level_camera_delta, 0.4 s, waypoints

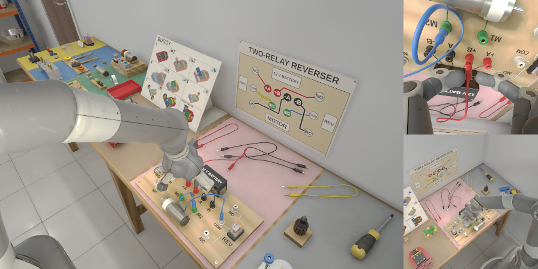R -48 638 508, 17 96 21, -80 1 60, 14, tips 0 -20 158, 30 124 157, 0 17 160, -30 125 157. Base. Camera 1553, -2 66 75, 100 3 0

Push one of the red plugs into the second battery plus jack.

R504493501476501519500t500500500i500500500m500500500r500500500 B500500500
